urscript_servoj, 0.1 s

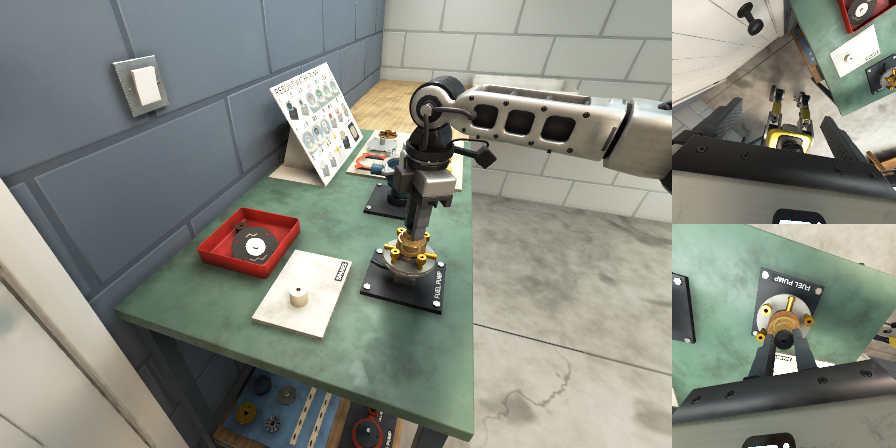R joints 97 63 -96 93 -87 90 136, 461 -349 134, 0 0 -100, -96 27 0, 25. L joints 156 22 -124 77 -33 104 -136, 380 136 457, 0 0 -100, 0 -100 0, 110. Torso joints 431. Base. Head -25 36. Camera 119 -37 460, 73 -34 -59, -42 -91 0
servoj([1.6917, 1.0968, -1.6750, 1.6316, -1.5167, 1.5678, 2.3774]) # right
rq_move(197) # right
servoj([2.7297, 0.3810, -2.1641, 1.3475, -0.5698, 1.8176, -2.3804]) # left
rq_move(0) # left
set_torso([0.431])
set_base([0.000, 0.000, 0.0000])
set_head([-0.4368, 0.6283])

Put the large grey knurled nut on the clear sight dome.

servoj([1.6868, 1.0933, -1.6783, 1.6315, -1.5204, 1.5612, 2.8518]) # right
rq_move(207) # right
servoj([2.7281, 0.3834, -2.1652, 1.3539, -0.5712, 1.8121, -2.3792]) # left
set_torso([0.433])
